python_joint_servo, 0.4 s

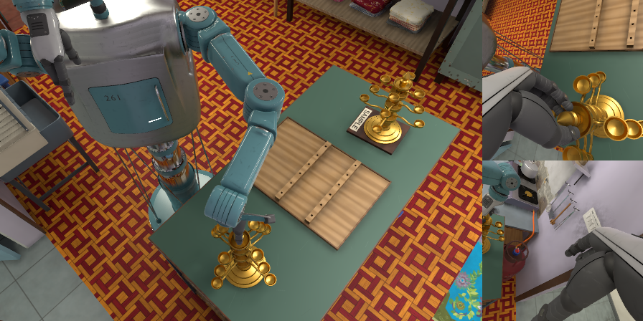R joints 148 20 -80 107 -69 100 -89, 287 -30 1455, 0 0 -100, 100 0 0, 72, tips 15 -12 123, 15 105 124, 6 43 74. L joints 86 29 -81 61 91 -105 -149, 539 252 1103, 37 -2 -93, 93 -3 37, 24, tips 14 -26 125, 24 -64 125, 6 -66 126. Torso joints 446. Base. Camera 865 263 1939, -54 3 -84, 15 99 -7
right.servo_j([2.576, 0.352, -1.395, 1.875, -1.196, 1.744, -1.560])
right.gripper.move(0.072)
right.move_thumb(0.015, -0.012, 0.123)
right.move_index(0.015, 0.105, 0.124)
right.move_middle(0.006, 0.043, 0.074)
left.servo_j([1.496, 0.499, -1.419, 1.058, 1.580, -1.832, -2.605])
left.gripper.move(0.024)
left.move_thumb(0.014, -0.026, 0.125)
left.move_index(0.024, -0.064, 0.125)
left.move_middle(0.006, -0.066, 0.126)
torso.move(0.446)
base.move(0.000, 0.000, 0.000)

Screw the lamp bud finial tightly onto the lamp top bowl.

right.move_index(0.015, 0.106, 0.124)
right.move_middle(0.006, 0.044, 0.074)
left.servo_j([1.496, 0.499, -1.419, 1.060, 1.579, -1.831, -2.604])
left.gripper.move(0.031)
left.move_thumb(0.014, -0.023, 0.125)
left.move_index(0.024, -0.069, 0.125)
left.move_middle(0.006, -0.070, 0.126)
